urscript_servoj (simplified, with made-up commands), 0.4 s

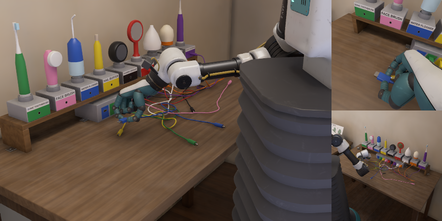R joints -19 34 109 15 -45 64, 408 -368 60, 27 36 -89, 80 -60 1, 6, tips 19 31 108, 18 58 110, 7 46 62, -10 43 56, -22 42 51. Torso joints 427. Base. Camera 359 717 533, -6 -92 -38, -100 7 -1
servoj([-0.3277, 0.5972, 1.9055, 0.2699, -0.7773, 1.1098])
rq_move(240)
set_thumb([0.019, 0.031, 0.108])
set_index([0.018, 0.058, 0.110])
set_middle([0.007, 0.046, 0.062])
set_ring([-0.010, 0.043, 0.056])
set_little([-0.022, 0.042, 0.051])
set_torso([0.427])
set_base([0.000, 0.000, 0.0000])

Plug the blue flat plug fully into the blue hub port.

servoj([-0.3281, 0.5978, 1.9050, 0.2703, -0.7757, 1.1105])
rq_move(255)
set_thumb([0.020, 0.042, 0.102])
set_index([0.021, 0.044, 0.101])
set_little([-0.021, 0.042, 0.051])
set_base([0.002, 0.005, 0.0182])
